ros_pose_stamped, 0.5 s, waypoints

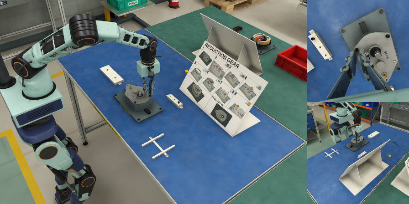R 501 -193 92, 0 0 -100, -99 17 0, 12. Base. Camera -128 -1152 1057, 42 61 -67, 82 -57 -1
pose: {position: {x: 0.5011, y: -0.1932, z: 0.0919}, orientation: {x: -0.644, y: 0.765, z: 0.001, w: 0.000}}
gripper: {position: 0.0117}
base: {forward: 0.0000, left: 0.0000, turn_left: 0.000}

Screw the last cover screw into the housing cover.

pose: {position: {x: 0.5416, y: -0.2242, z: 0.1176}, orientation: {x: -0.648, y: 0.762, z: 0.000, w: 0.000}}
gripper: {position: 0.0305}
